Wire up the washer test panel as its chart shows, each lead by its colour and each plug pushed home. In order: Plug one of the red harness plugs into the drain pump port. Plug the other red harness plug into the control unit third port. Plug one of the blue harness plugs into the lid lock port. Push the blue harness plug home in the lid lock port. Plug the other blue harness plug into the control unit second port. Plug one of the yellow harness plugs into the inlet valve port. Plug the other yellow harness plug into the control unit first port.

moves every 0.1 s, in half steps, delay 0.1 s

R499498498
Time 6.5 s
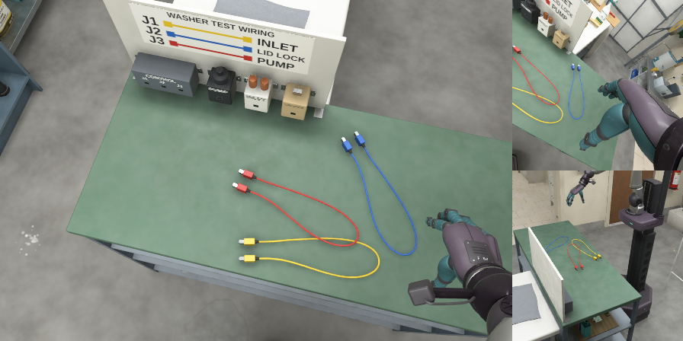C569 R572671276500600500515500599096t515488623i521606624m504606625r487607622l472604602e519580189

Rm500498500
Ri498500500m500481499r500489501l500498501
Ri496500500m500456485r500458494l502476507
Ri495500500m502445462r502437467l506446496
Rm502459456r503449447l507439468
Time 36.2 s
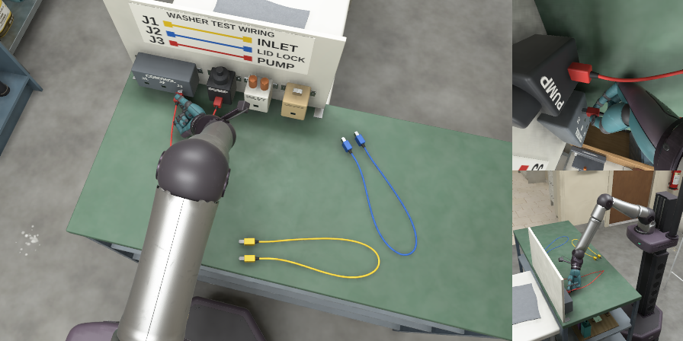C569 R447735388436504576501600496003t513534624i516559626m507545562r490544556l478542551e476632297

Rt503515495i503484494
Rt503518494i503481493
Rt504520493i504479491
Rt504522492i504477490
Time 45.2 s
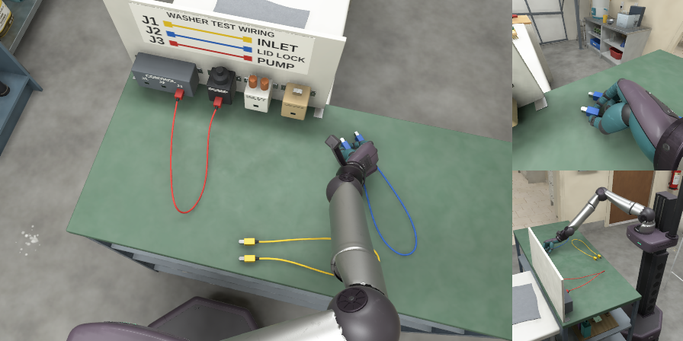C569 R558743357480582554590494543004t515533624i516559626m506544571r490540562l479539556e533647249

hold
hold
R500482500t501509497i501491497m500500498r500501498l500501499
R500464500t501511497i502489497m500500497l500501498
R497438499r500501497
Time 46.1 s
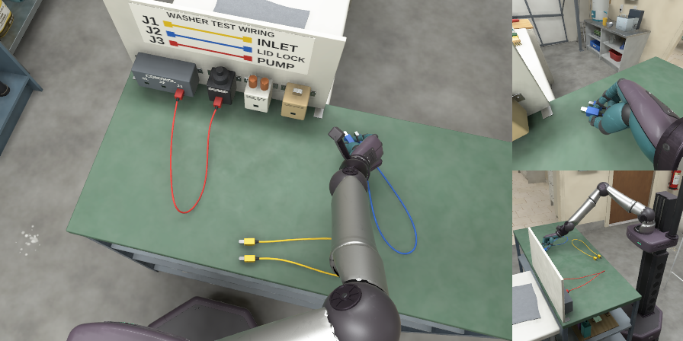C569 R558731357480582554590494543004t515533624i516558625m506544564r490542557l478542552e529635249

R497360499
R497358499
R497356499
R499354498
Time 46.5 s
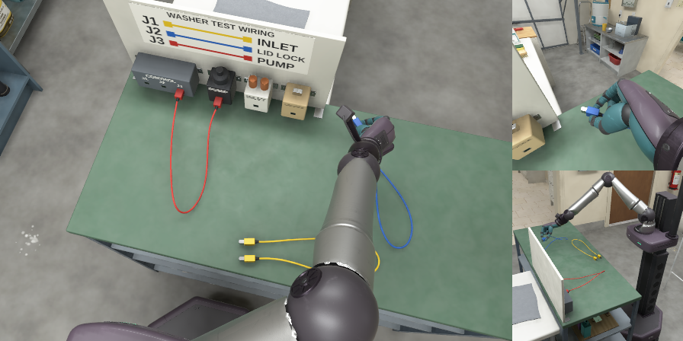C569 R558709357480582554590493543004t515533624i516558625m506545564r490542557l478542552e516615252

R499354498
R499354496499502503500t502512497i501490497m500500499r500501499l500500499
R499356496
R499354498498504505500
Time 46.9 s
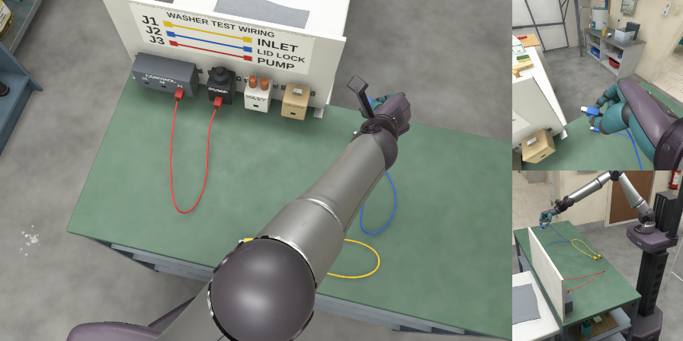C569 R558685357480582554590494543004t515533624i516558625m506545564r490543556l478542551e497600257

R499356498494506508500
R499358498493508515500
R499366498488512521500
R497396499486514531500t502512496i502488496
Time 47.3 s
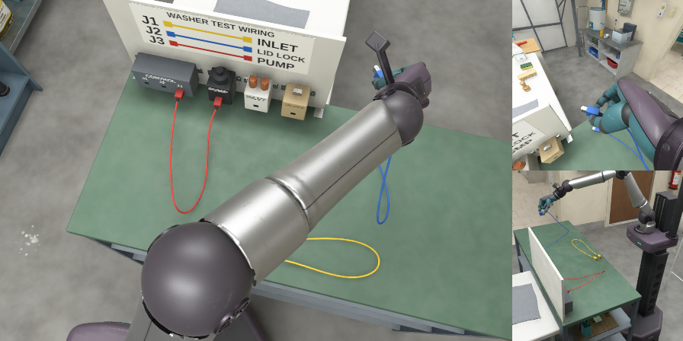C569 R558663357478582553591498541003t515534624i516559626m506545563r490543556l478542551e483594259

R494430500483518536500t502510496i502489496
R488466502485518541500t502513496i502486495
R480488503486518543500t502515495i503484494
R471498502486518543500t501513496i502487496
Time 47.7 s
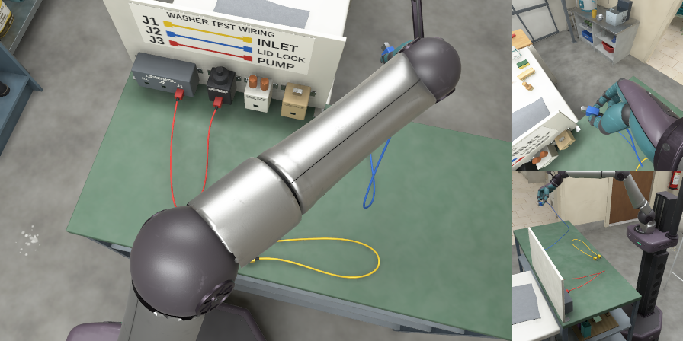C569 R557646357467581549593520531003t516533624i516558625m506545563r490543556l478542551e482596263

R467502501486518545500t501511497i502490497
R461502499488518545500
R459502498490518544500
R456502497492518543500i501489496
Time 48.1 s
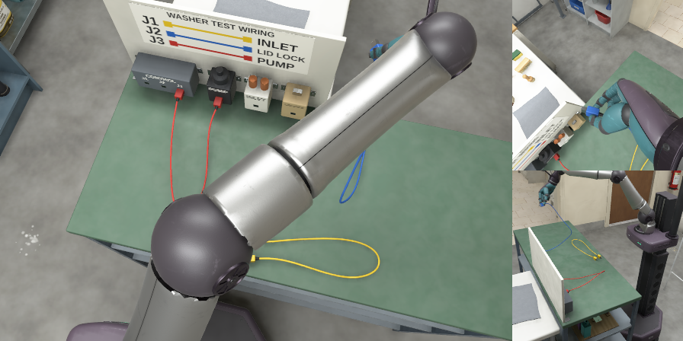C569 R551646358452574547587545519003t515533624i516558626m506545563r490543556l478542551e485600267

R456502497493518545500
R454502495493516547500
R454504497495516546500
R454504497495516546500t502512496i502488496
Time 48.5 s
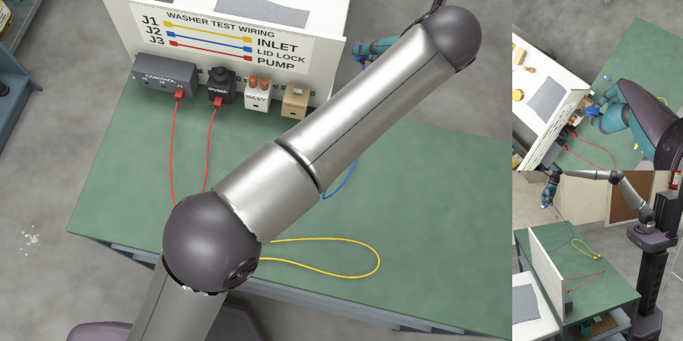C569 R544646358439561551574567508004t515533624i516558626m506545563r490543556l478542551e487602268

R454506497497518546500t502511497i502489497
R455514499497518546500
R455526504499518545500i502489496
R456552507501518544500
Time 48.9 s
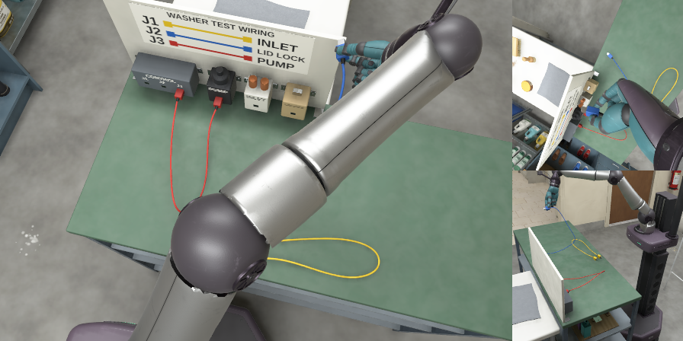C569 R536647359431545556554584500003t515534624i516559626m506545563r490543556l478542551e489602268

R455580510504518545500
R460608512504516541500e512518515
R462624514503514539500
R467636516503512531500t502513496i502487496
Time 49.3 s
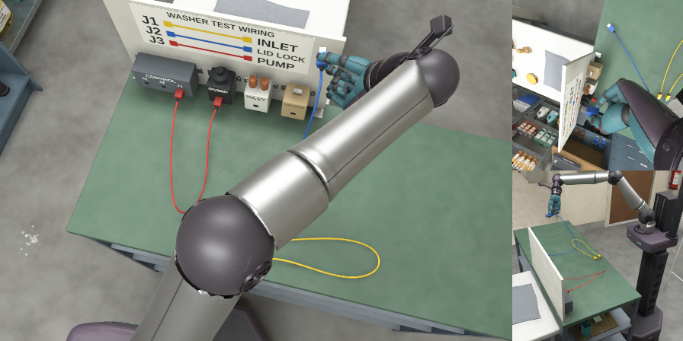C569 R528658361428525564530595497003t515534624i516558626m506545563r490543556l478542551e490603268

R472640516503512526500t502511497i501489497
R478640514503510520500t502513496i502487495
R483640511502508516500t502515495i502484494
R484640510502506512500t503518494i503482493
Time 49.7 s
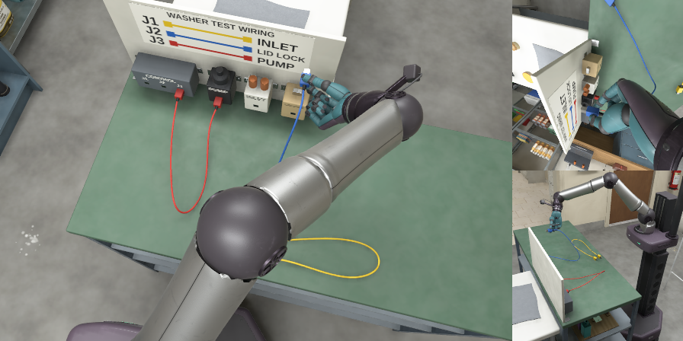C569 R524680364429511570513599497003t516534624i516559626m506545563r490543556l478542551e495610273

R486640509501506510500t503520493i503480492
R488640508501506510500t503518494i503482493e532578535
R489638506501506508500t503520493i504480492
R492632503t502518494i503482493
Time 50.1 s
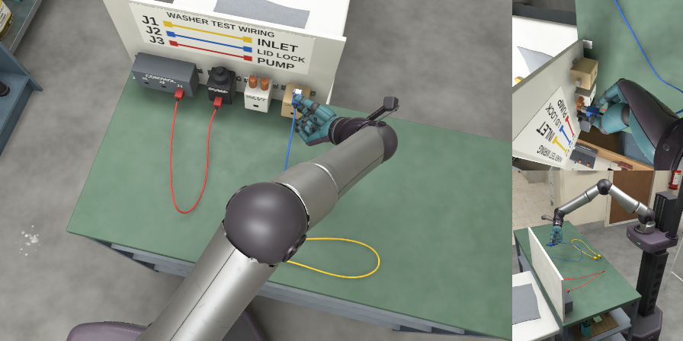C569 R521704367431506572506600498003t516534624i516558626m506545563r490543556l478542551e501622278

R494622502501504502500t501510497i500489496
R497604499t503512496i498486495
R497586499t501512496
R499562498t501511497i502487496
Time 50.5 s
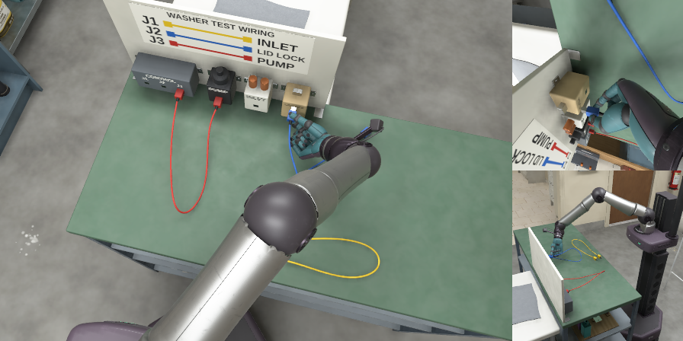C569 R521725367432503573503600498003t515534624i516559626m506545563r490543556l478542551e506635282

R499542498
R497524499
R497510499
hold
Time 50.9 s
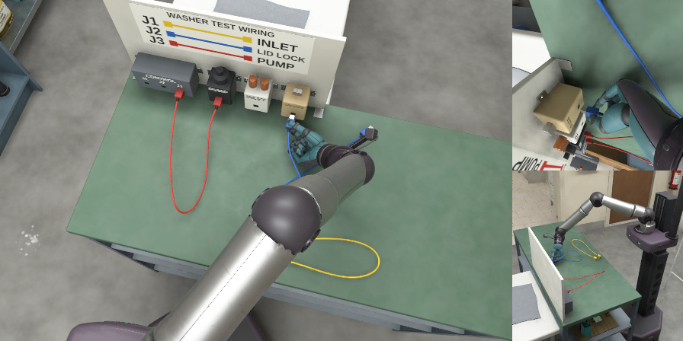C569 R521734367432504574504600498004t515533624i516558626m506545563r490543556l478542551e508642283

hold
hold
hold
hold
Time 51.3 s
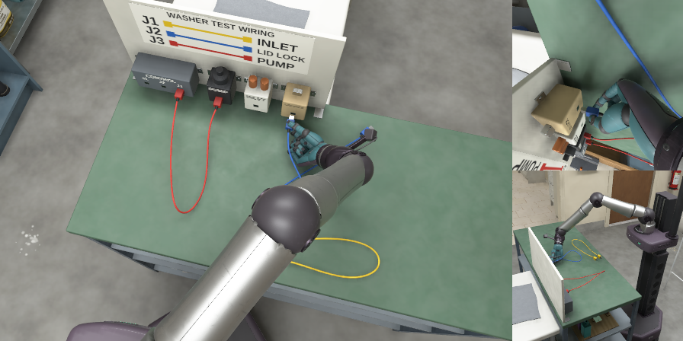C569 R521735368433504574504600498004t515533624i516558626m506545563r490543556l478542551e508642284

hold
R501498502
R504498505498500501500
R503498509
R503498509
R502498512
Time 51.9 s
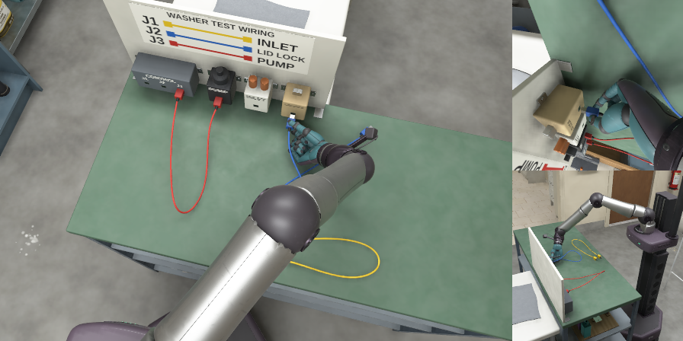C569 R521735368433504574503600498004t515533624i516558626m506545563r490543556l478542551e508643284

R502496512
hold
hold
Rt501514495i502484494
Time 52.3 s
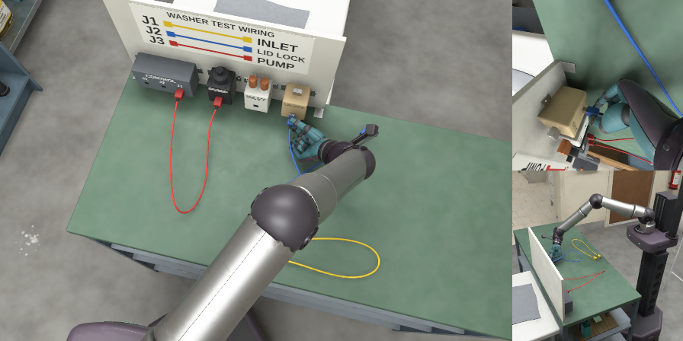C569 R522735370432504574503600497003t515533624i516558626m506545563r490543556l478542551e508644285

Rt502517495i503482493
Rt502519494i503480492
Rt503521492i504477490
Rt503523491i505475489
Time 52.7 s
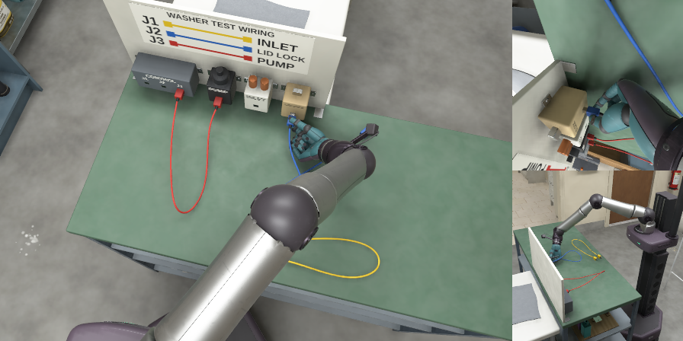C569 R522735370432504574503600497003t514534624i516558626m506545563r490543556l478542551e508644285

Rt504527488i506471486
R500492506496500499500t505536481i507462477
R502488512489500500500t506537480i509461476
R504484518484500502500
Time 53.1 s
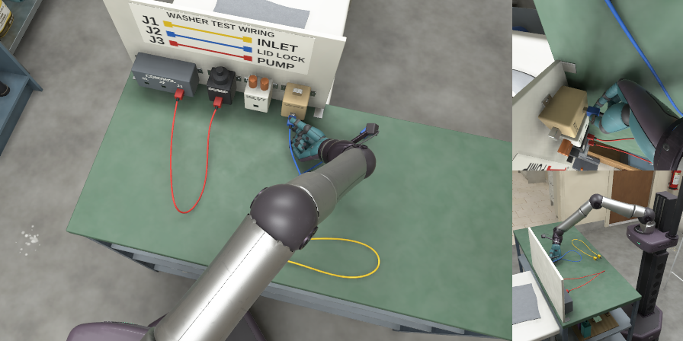C569 R522735371432505573503600496001t514535624i516558626m506545563r490543556l478542551e508644285

R504482522479502501500t506537480i509460476
R504484522479502501500
R504482524479502501500
R505482526480502505500
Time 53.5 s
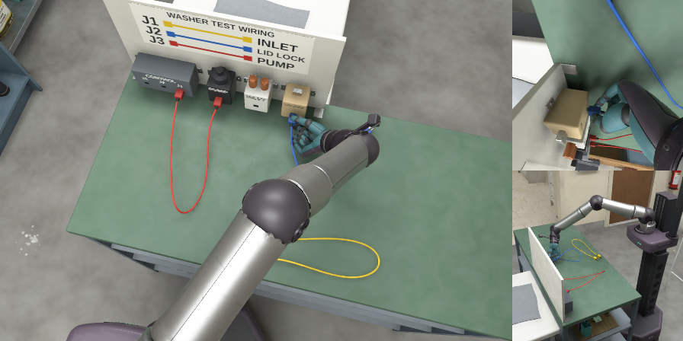C569 R523734372432514572502599483000t512539623i515561626m506545563r490543556l478542551e505645287

R504482528483502506500
R502488525487502507500
R502492523496502506500t511530484i510454475
R502496516499502504500
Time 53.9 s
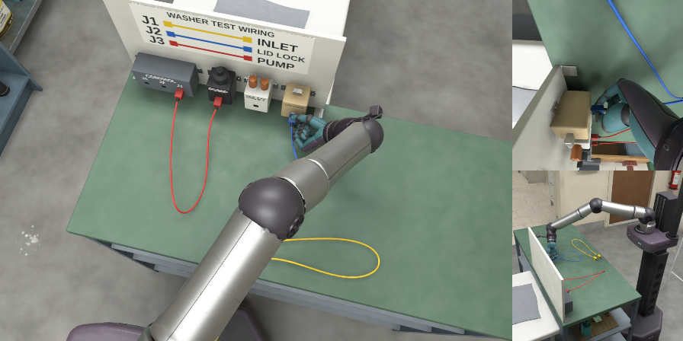C569 R523733375432520571499596472000t507544620i515565627m506545563r490543556l478542551e503649290

R501494515503502501500
R500494513
hold
hold
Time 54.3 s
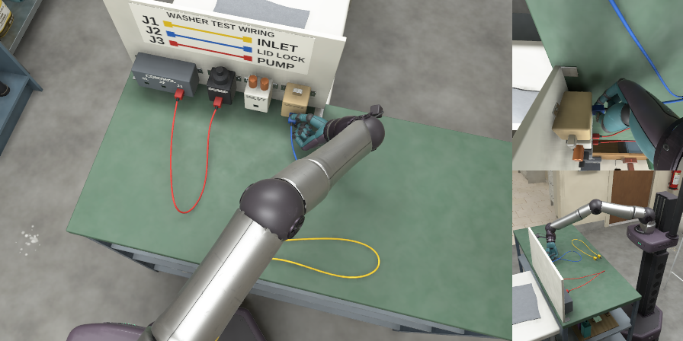C569 R523733375432519571497596471000t506545620i515565627m506545563r490543556l478542551e504651290

hold
R498500505520500495500t511524489i508459481
R496506501533500492500t505510496i503481495
R494510496543500491500t500499500i500501500
R494512494543500491500t500499499i499504500e519484481
